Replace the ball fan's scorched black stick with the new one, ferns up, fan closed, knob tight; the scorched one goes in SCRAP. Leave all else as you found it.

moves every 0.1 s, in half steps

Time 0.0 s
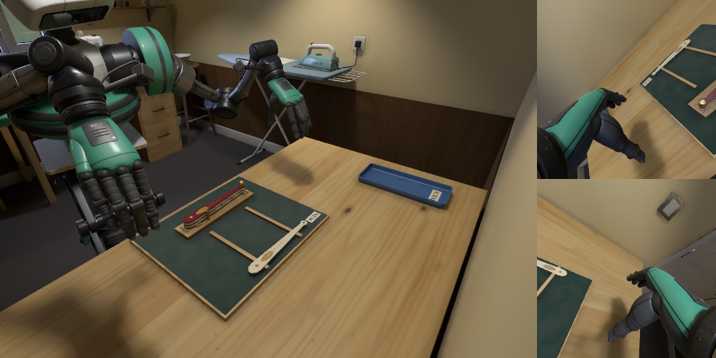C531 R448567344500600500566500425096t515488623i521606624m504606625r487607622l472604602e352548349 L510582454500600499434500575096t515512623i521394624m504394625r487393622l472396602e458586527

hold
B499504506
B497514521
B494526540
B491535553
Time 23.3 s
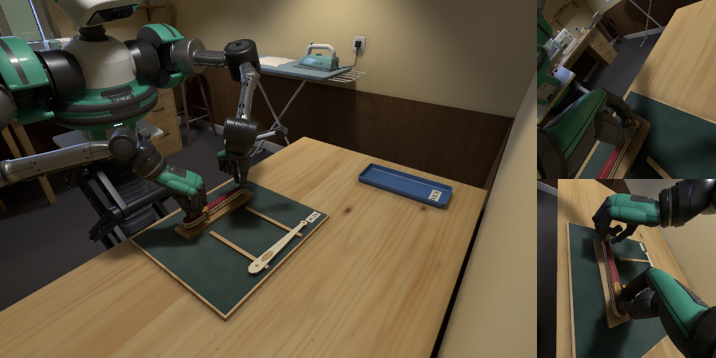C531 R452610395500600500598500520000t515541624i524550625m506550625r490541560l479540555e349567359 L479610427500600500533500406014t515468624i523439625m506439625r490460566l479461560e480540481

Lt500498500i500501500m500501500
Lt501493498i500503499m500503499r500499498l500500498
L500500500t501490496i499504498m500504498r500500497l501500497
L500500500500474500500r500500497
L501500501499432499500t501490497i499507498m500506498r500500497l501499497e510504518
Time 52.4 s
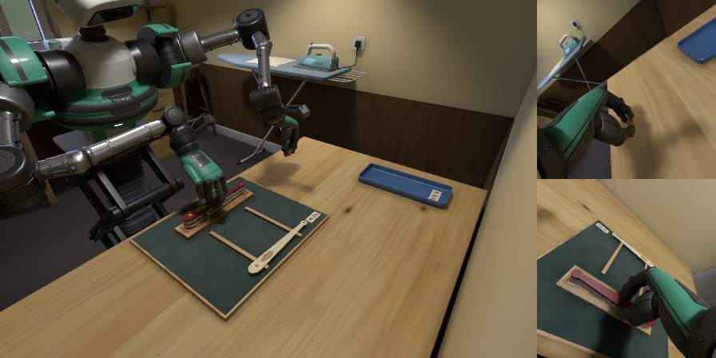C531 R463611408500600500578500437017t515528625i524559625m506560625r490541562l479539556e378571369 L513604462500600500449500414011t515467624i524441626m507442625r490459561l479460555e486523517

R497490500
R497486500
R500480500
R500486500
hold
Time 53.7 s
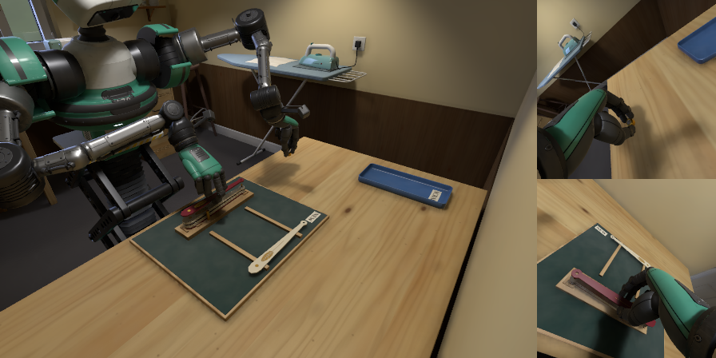C531 R463608408500600500578500437017t515528625i524559625m506560625r490541562l479539556e378569368 L513604462500600500449500414011t515467624i523441626m506441625r490459561l479460556e486523517

R533500473499498501500
R555500456
R566502448
R559518455499498499500
R540532469
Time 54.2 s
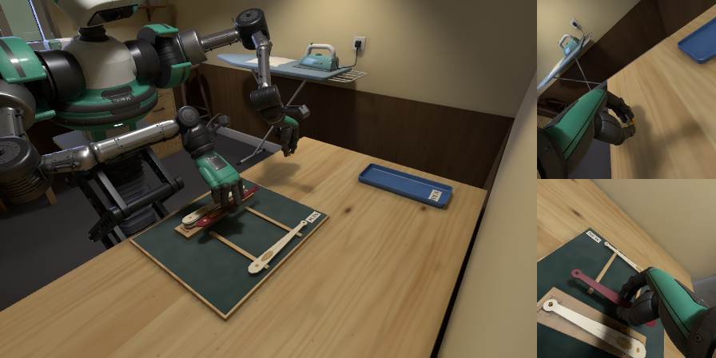C531 R475609399499600500578500438017t515528625i524559625m506560625r490541562l479539556e383567369 L514604462500600500449500414011t515467624i523441626m505441625r490459561l479460556e486523517

R516544485
R505542493500500500500
R500532500
R499520501t501504499i499498500m500499500
Rt500501500i500499500
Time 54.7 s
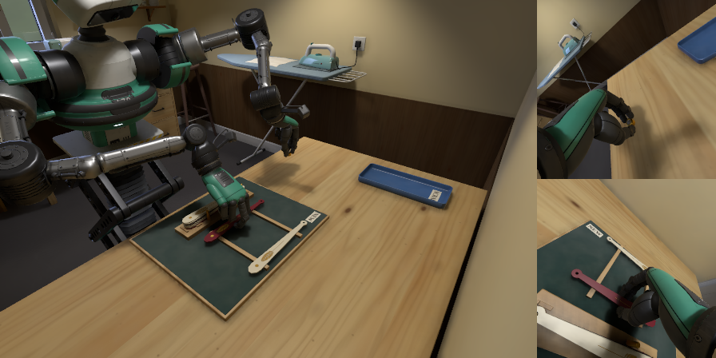C531 R477618397499600499579501438017t515528625i524560626m506561625r490541562l479539556e383570371 L513604462500600500449500414011t515467624i523441626m505441625r490459561l479460556e486523517

Rt500499500i500501500m500501500
Rt500498500
Rt500498500i500502500m500502500
Rt500497500i500503500m500503500
Rt500496500i500507500m500506500r500500501l500500501
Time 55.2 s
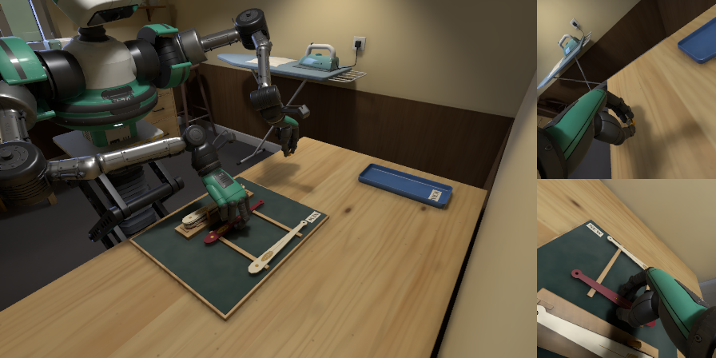C531 R477618397499600499579500438022t515526625i524562626m506563625r490541562l479539556e383570371 L513604462500600500449500414011t515467624i523441626m505441625r490459561l479460556e486523517

Rt500499500r500500502l500500502
Rt500501500 Lt500497499i500503499m501501500
Rr500500502l500500502
R500498500t500500499i500502500m500502500r500500502
R500486500
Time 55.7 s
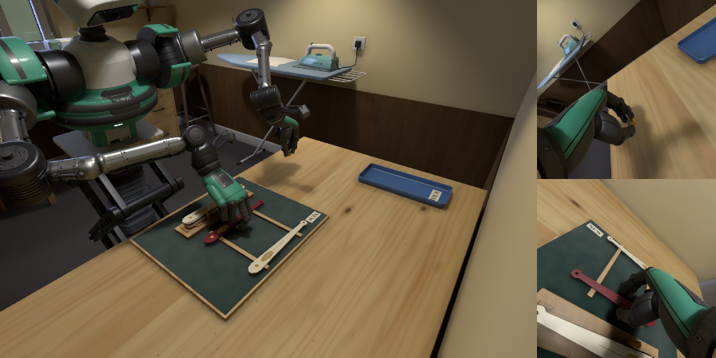C531 R477618397499600499579500438028t515525625i524568626m506568625r490541564l478539558e383570371 L513604462500600500449500414011t515467624i524442626m506441626r490459561l479460556e486523517

R500472500t500499500r500499501l501500501
R499462501t500498500i499502500m500502500
R494462505
R476470519i500501500e493498495
R459478532e485506492
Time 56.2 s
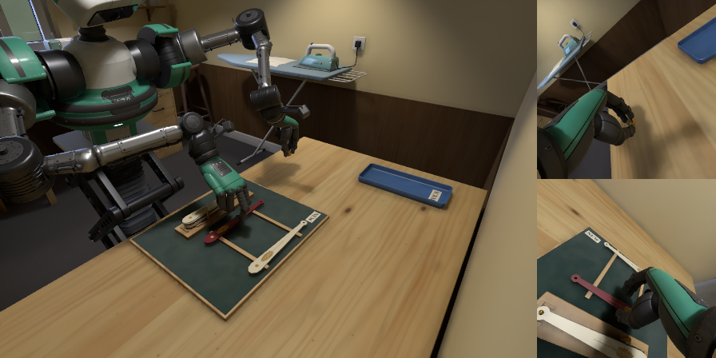C531 R476611398499600499579500438033t515523624i523571626m506571625r490540566l479539559e383567370 L513604462500600500449500414011t515467624i524442626m506441626r490459561l479460556e486523517

R441486545501500499500
R438490548
R450500540
R467506527
R485506511
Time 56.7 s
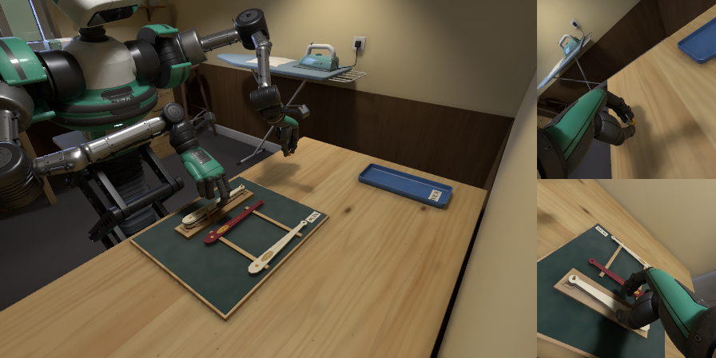C531 R464609407500600500579500438033t515523624i524571626m506571625r490540566l479539559e378569368 L513604462500600500449500414011t515467624i524442626m506441626r490459561l479460556e486523517

R496502504
hold
hold
R500500500
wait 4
R497508500500502500500t500501500m500499500
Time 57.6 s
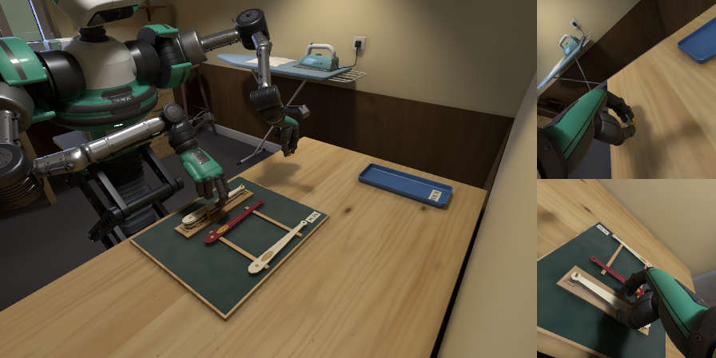C531 R463610408500600500579500438033t515523624i524571626m506571625r490540566l479539559e378569368 L513604462500600500449500414011t515467624i524442626m506441626r490459561l479460556e486523517

R496516501500504500500t500502500i500498500m500498500
R496520501500504500500t501504499i500497499r500500499l500500499
R499516501t500501500i500499500r500500501l500499500
R500510500r500500501
Rl500500501
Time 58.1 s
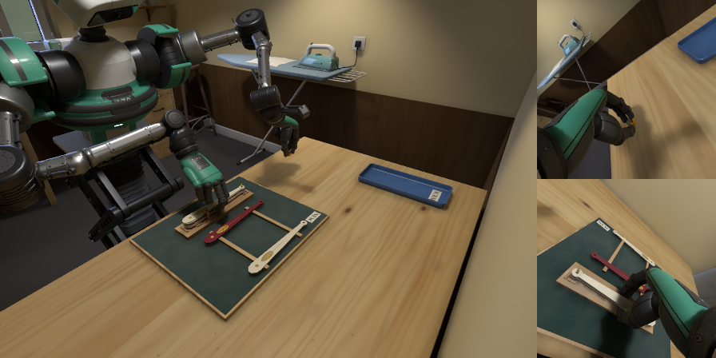C531 R462614409500600500578500437030t515525624i524569626m506569625r490540566l479538559e378571368 L513604462500600500449500414011t515467624i524442626m506441626r490459561l479460556e486523517

hold
Rt500502500i500496500m500497500
Rt500504500i500494500m500495500
Rt500504500i500494500m500495500
Rt500504500i500494500m500495500
Rt500504500i500494500m500495500
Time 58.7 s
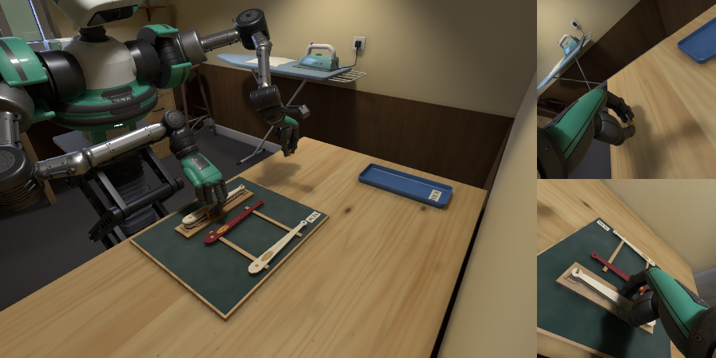C531 R462614409500600500577500437020t515529624i524563626m506563625r490540567l479539560e378571368 L513604462500600500449500414011t515467624i524442626m506441626r490459561l479460556e486523517

Rt500504500i500493500m500495500
Rt500501499i499498499m500499499r500500499
Rt500503499i499498499r500500498l500500498
Rr500500497
R499498501500502500500t500505499i500497499m500498500r500500497l500500497
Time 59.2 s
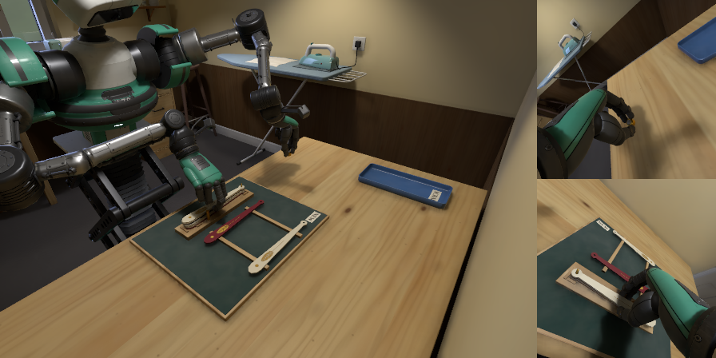C531 R462614408500600500577500437018t515529624i524560626m506562625r490540565l479539558e378571368 L513604462500600500449500414011t515467624i524442626m506441626r490459561l479460556e486523517

hold
R500496500
R500494500r500501499l501501499
R500492500
R501492501
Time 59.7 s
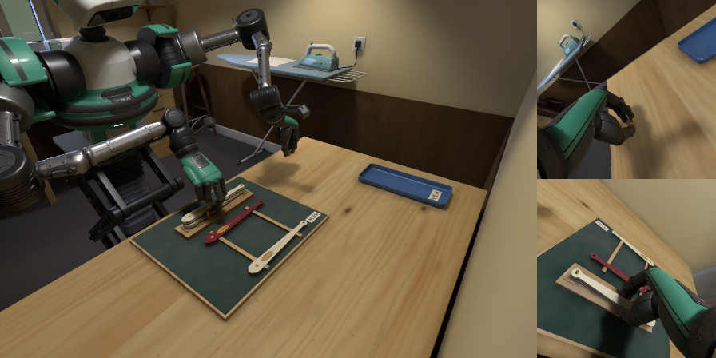C531 R462613409500600500577500436017t515529624i524560626m506561626r490541562l479540556e378571368 L513604462500600500449500414011t515467624i524442626m506441626r490459561l479460556e486523517

R500492500500502500500
R499492499
R499492501
R499490501
R500486503
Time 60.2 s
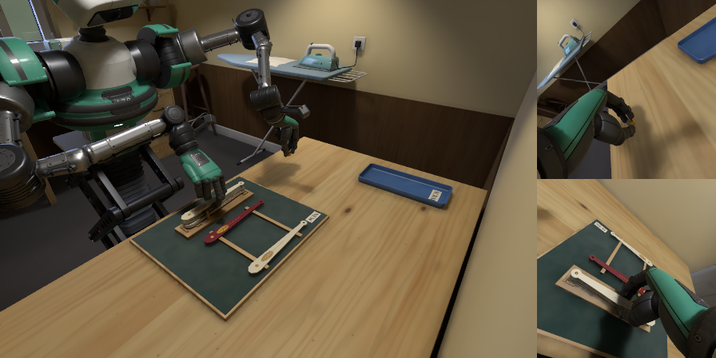C531 R462611409500600500576500435017t515529624i524560626m506561626r491541562l479540556e378570368 L513604462500600500449500414011t515467624i524442626m506441626r490459561l479460556e486523517

R500482500
R500486500
hold
hold
hold
Rt502504499r499500499
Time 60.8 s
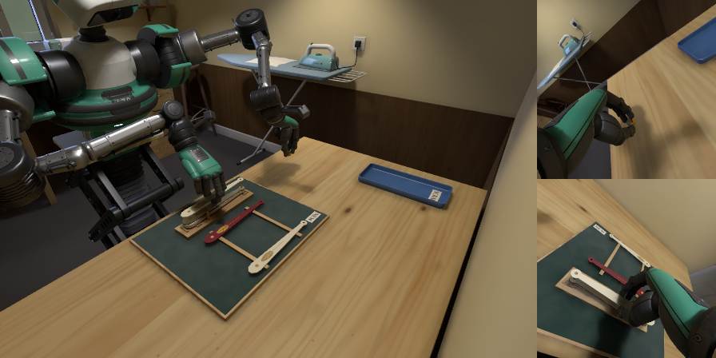C531 R462608409500600500576500435017t515529624i524560626m506561626r491541562l479540556e379569368 L513604462500600500449500414011t515467624i524442626m506441626r490459561l479460556e486523517

hold
hold
R516498488
R537498472499498501500
R560498454
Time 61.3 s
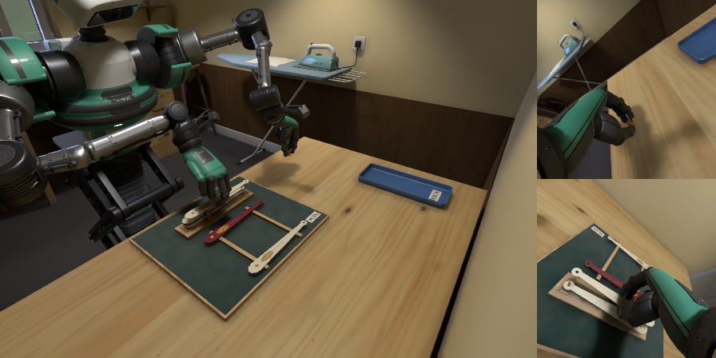C531 R467608405499600499577500436017t516529624i524560626m506561626r490541562l479540556e380568368 L513604462500600500449500414011t515467624i524442626m506441626r490459561l479460556e486523517

R575500440499498501500e526492514
R584500432497500500500
R581504438497498500500
R562518452497498500500
R538534471
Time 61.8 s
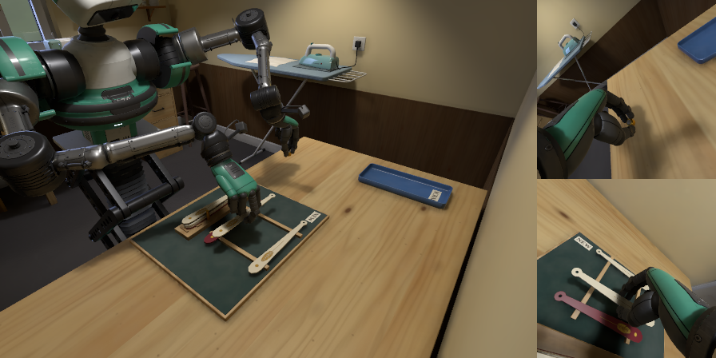C531 R485611391497600498578501437017t516529624i524560626m506561626r490541562l479540556e388565372 L514604462500600500449500414011t515467624i524442626m506441626r490459561l479460556e486523517

R516544485
R504542496t500504500m500498499
R500532500
R500520500t500503499i499498499m500499499
R500508500t500501499i500499500m500499500
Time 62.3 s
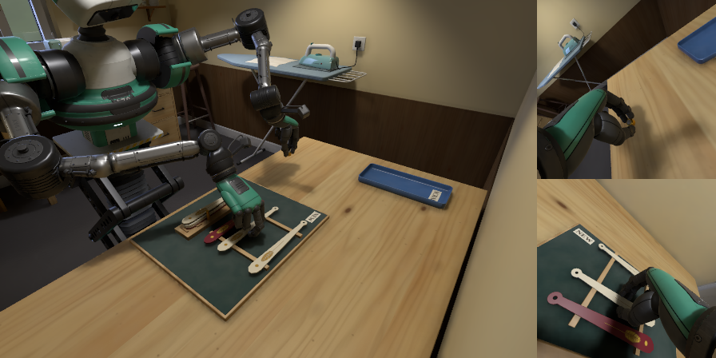C531 R486619390498600498578500437017t515528624i524560625m507561625r490541562l479540556e388568374 L513604462500600500449500414011t515467624i524442626m506441626r490459561l479460556e486523517

Rt500500499i500501500m500501500
Rt500499500i500502500m500502500
Rt500498500i500502500m500503500
Rt500497500i500503500m500503500
Rt500496500i500506500m500506500r500500501l500500501
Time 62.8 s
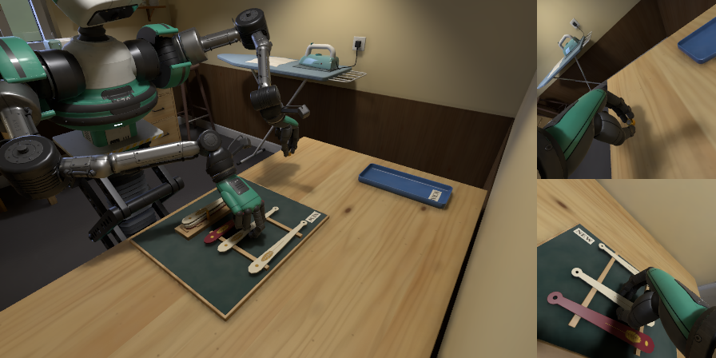C531 R486619390498600498578500437022t515526624i524562626m507564625r490541562l479540556e388568374 L513604462500600500449500414011t515467624i524442626m506441626r490459561l479460556e486523517

Rt500499500i500506500m500504500r500500502l500500502
Rt500501500
Rr500500502l500500502
R500496500t500500501i500501500m500502500r500500502
R500486500t500499500r500500502
R499472501t500498500i499502500m500503500l500499501
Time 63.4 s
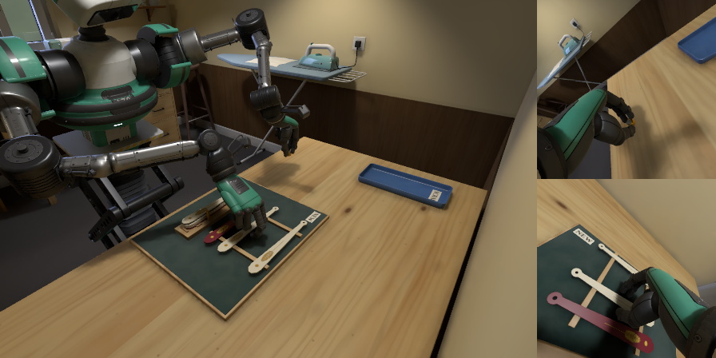C531 R486618390498600498578500437029t515525625i524569626m507569625r490540565l478540559e388568374 L513604462500600500449500414011t515467624i524442626m506441626r490459561l479460556e486523517

R499462501t500498500i499502500
R493460504l501499501
R475470520i500501500
R454482536e477508486
R434492552501498499500
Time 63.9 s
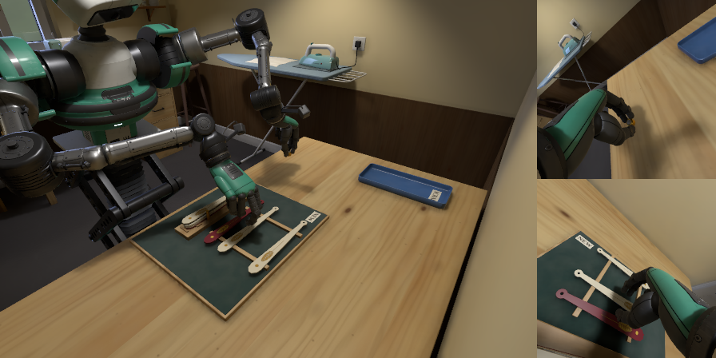C531 R482610394499600498578500437033t515523625i523571626m507571625r490540566l479539560e386566372 L514604462500600500449500414011t515467624i524442626m506441626r490459561l479460556e486523517

R423494558504498499500
R423494561504498499500
R429494556503498500500
R447502543
R467508527
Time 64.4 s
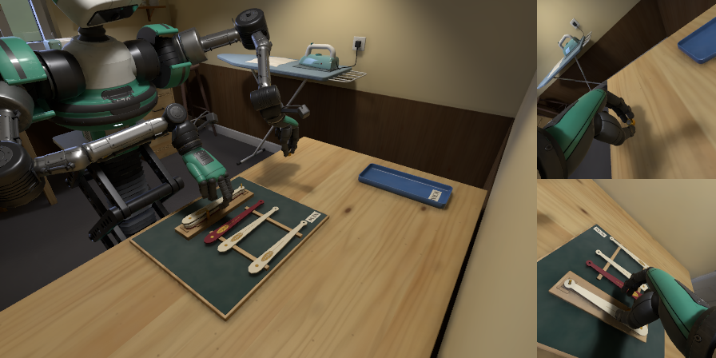C531 R465609407500600500579500438033t515523625i523571626m507571625r490540566l479539560e378569368 L513604462500600500449500414011t515467624i524442626m506441626r490459561l479460556e486523517

R484508512
hold
hold
hold
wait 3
R499508501t500501500i500499500m500499500
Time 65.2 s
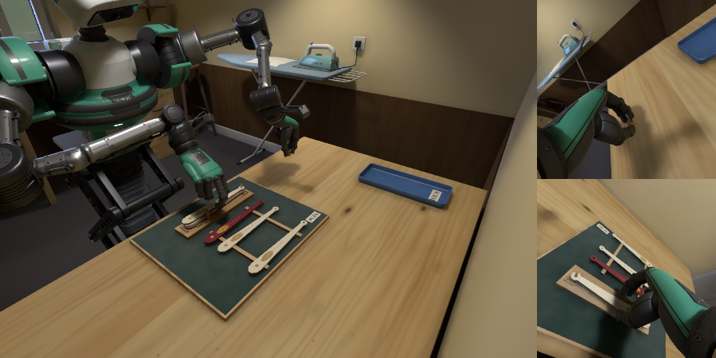C531 R463610408499600500579500438033t515523625i523571626m507571625r490540566l479539560e378569368 L513604462500600500449500414011t515467624i524442626m506441626r490459561l479460556e486523517

R497518503500502500500
R497522503500504500500t500505499i500497499m500498499r500500499l500500499
R497516503t500501500i500499500m500499500r500500501l500500499
R499508501l500501500
Rt500499500r500500501l500500501
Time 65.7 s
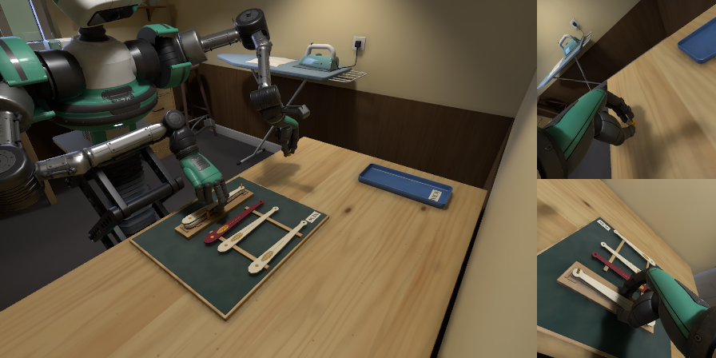C531 R462614409500600500578500437029t515525624i523569625m507569625r490540566l479539559e378571368 L513604462500600500449500414011t515467624i524442626m506441626r490459561l479460556e486523517

hold
R500500500t500505500i500494500m500495500
hold
Ri500494500m500495500
Rt500504500i500494500m500495500
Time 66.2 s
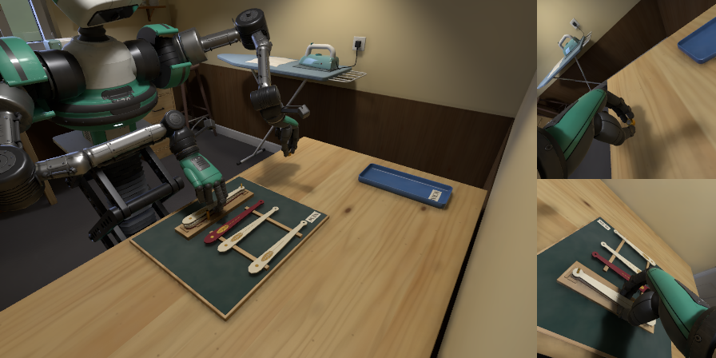C531 R462614409500600500578500437019t515529624i524563626m507564625r490540567l478539560e378571368 L513604462500600500449500414011t515467624i524442626m506441626r490459561l479460556e486523517

Rt500504500i500494500m500495500
Rt500499500i500498500m500494500
Rt500504499i500497499m500499499r500500499l501500499
Rr500500497l501500498
Rt500508499i500496499m499499499l501500497
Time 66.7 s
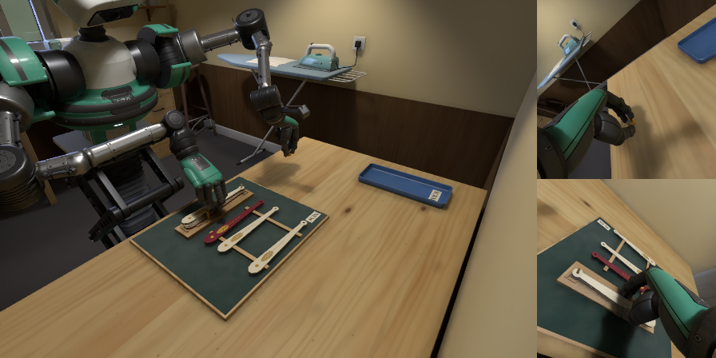C531 R462614409500600500578500437017t515529625i524560626m507562625r490540565l479539559e378571368 L513604462500600500449500414011t515467624i524442626m506441626r490459561l479460556e486523517

R500498500t500507499r500500497
R500496500500502500500t500506499l500501498
R500494500
R500494500
R500494500
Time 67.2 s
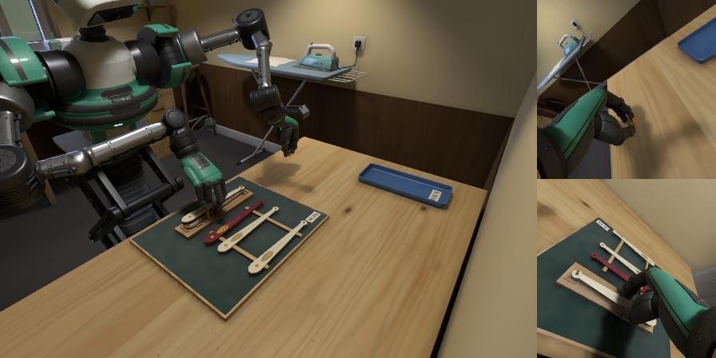C531 R462613409499600500577500436016t515530625i525560626m506562626r490540563l479540556e378571369 L513604462500600500449500414011t515467624i524442626m506441626r490459561l479460556e486523517

R499492501
R497492500
R499492499r500501499
R500492500
R501490501
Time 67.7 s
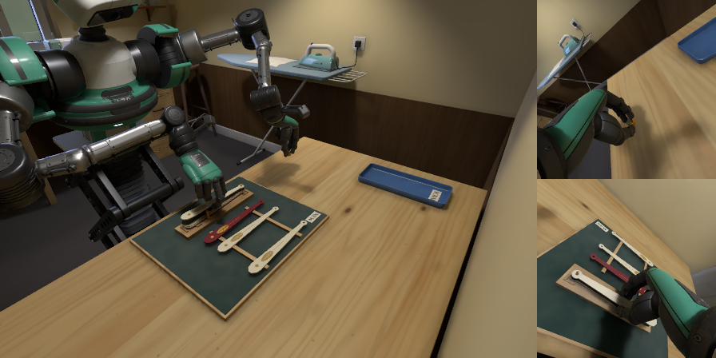C531 R462611409500600500577500436016t515530625i525560626m506562626r490541562l479540556e378570368 L513604462500600500449500414011t515467624i524442626m506441626r490459561l479460556e486523517

R501486501
R500484500 Lt501497499i500502499m500502498
R500484500
R499488499e499504501
Re499506501
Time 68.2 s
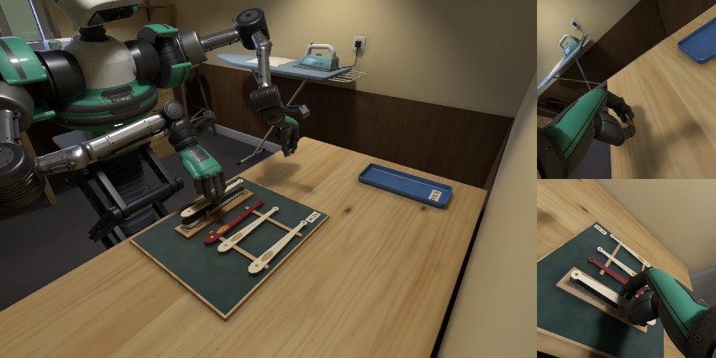C531 R462608409500600500577500436016t515530625i525560626m506562626r490541562l479540556e379569368 L513604462500600500449500414011t516467624i524442625m506442624r490459561l479460556e486523517

R499498501 Lm500501500
hold
hold
hold
hold
hold
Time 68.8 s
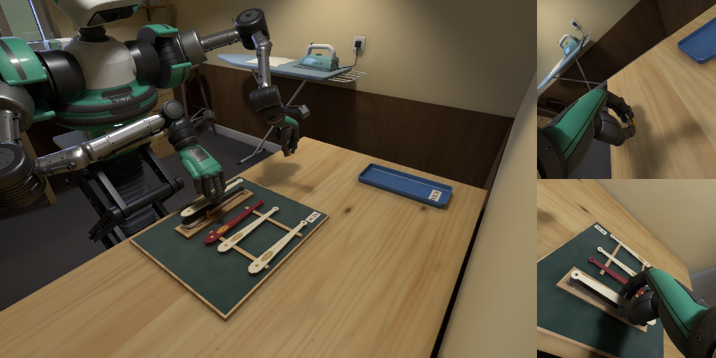C531 R462608409500600500577500436016t515530625i525560626m506562626r490541562l479540556e379570368 L513604462500600500449500414011t516467624i524442625m506442625r490459561l479460556e486523517

R516500488500502500500
R535500473
R559498455
R574498441501502499500
R583500433
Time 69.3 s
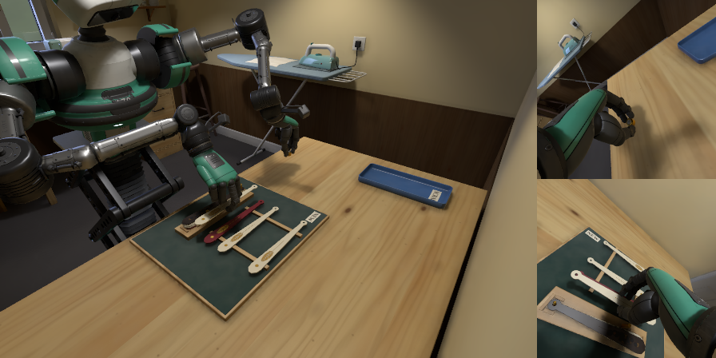C531 R474608399499600500576501435016t515530625i525560626m506562626r490541562l479540556e382567369 L513604462500600500449500414011t516467624i524442625m506442625r490459561l479460556e486523517

R581504438500502497500t502506498i499496499
R562516452499502499500
R540532469
R519540485
R506540495
